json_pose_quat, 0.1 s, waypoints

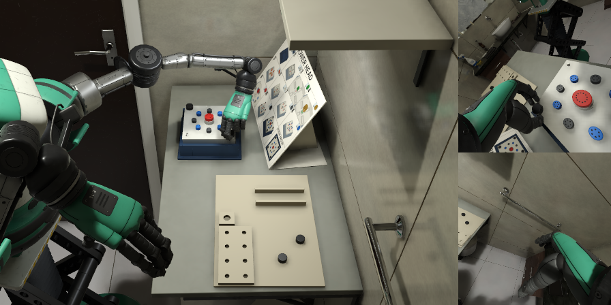R 439 -272 546, 0 0 -100, 100 0 0, 96, tips 15 -12 123, 21 106 124, 4 106 125, -13 107 122, -28 104 102. L 447 523 94, -2 1 -100, 24 97 1, 30, tips 14 -24 124, 24 -69 125, 6 -69 125, -10 -42 58, -22 -41 53. Base. Camera 665 -671 1154, -13 71 -69, 98 19 1
{"right": {"position": [0.439, -0.272, 0.546], "rotation": [0.001, -0.706, -0.708, 0.000], "gripper": 0.096, "thumb": [0.015, -0.012, 0.123], "index": [0.021, 0.106, 0.124], "middle": [0.004, 0.106, 0.125], "ring": [-0.013, 0.107, 0.122], "little": [-0.028, 0.104, 0.102]}, "left": {"position": [0.447, 0.523, 0.094], "rotation": [0.011, -0.119, -0.993, -0.005], "gripper": 0.030, "thumb": [0.014, -0.024, 0.124], "index": [0.024, -0.069, 0.125], "middle": [0.006, -0.069, 0.125], "ring": [-0.010, -0.042, 0.058], "little": [-0.022, -0.041, 0.053]}, "base": [0.000, 0.000, 0.000]}

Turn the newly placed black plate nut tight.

{"right": {"position": [0.439, -0.272, 0.547], "rotation": [0.001, -0.707, -0.707, 0.000]}, "left": {"position": [0.446, 0.522, 0.095], "rotation": [0.005, 0.218, -0.976, -0.004], "gripper": 0.032, "index": [0.024, -0.071, 0.125], "middle": [0.006, -0.071, 0.125], "ring": [-0.010, -0.040, 0.063], "little": [-0.022, -0.040, 0.057]}}
